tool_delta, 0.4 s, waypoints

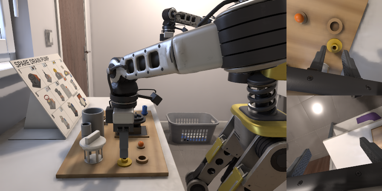R 132 70 1111, 0 100 0, -9 0 -100, 110. L -45 274 484, 0 100 0, 6 0 -100, 36. Base. Camera 1130, 1 26 97, 100 -2 0

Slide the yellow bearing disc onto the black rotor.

R500500500 L501500523500500500500
